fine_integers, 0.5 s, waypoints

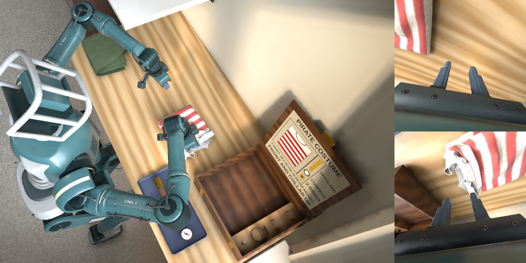R 477 -172 121, 39 -2 -92, 10 99 2, 41. L 487 120 122, 25 3 -97, -19 98 -2, 38. Base. Camera 180 -614 1284, 25 36 -90, 88 -48 5
47748,-17230,12149,1448,27321,-40,4074,48682,12008,12174,-2859,28702,99,3824,0,0,0

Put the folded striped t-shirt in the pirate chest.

49273,-17563,12068,9430,27488,-389,3774,46375,12790,12028,-10987,28098,0,3824,-1,-1,0
